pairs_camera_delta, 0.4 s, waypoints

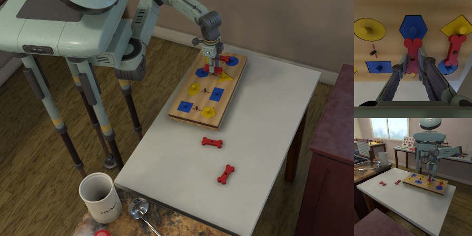R 156 -222 1964, 11 62 78, 39 -74 54, 20. Base. Camera 1501, -10 -62 -78

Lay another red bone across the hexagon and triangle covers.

position x=+0 y=+1 z=+4 rotation rx=-0.1 ry=-0.7 rz=-0.2 grip=-8 | base forward=+0 left=+0 turn_left=+0.0
